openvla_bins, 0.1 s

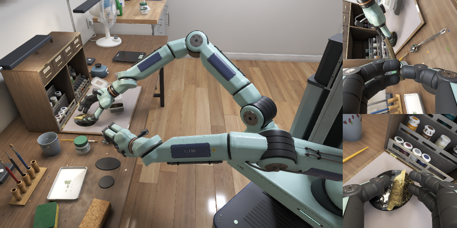R -423 -2 1221, -79 56 25, -36 -75 55, 35, tips 0 -30 177, 15 28 178, -15 28 178. L -237 100 991, -63 -5 77, 44 80 41, 0, tips 0 12 159, 15 -8 159, -15 -11 160. Camera 775, 0 -80 -60

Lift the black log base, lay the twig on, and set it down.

129 128 128 128 122 126 59 128 128 128 128 128 128 128 128 128 128 128 128 128 128 128 0 128 128 128 128 128 128 128 128 128
